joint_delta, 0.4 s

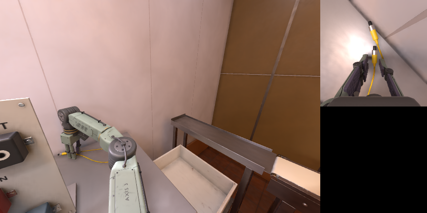R joints 10 99 -80 53 94 -94 -16, 876 226 902, 7 14 -99, 87 -49 -1, 29. Torso joints 582. Base. Head -22 19. Camera 242 -36 1354, 87 -36 -33, -38 -92 0

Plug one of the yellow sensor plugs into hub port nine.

R489499499483498501492500 B500500500
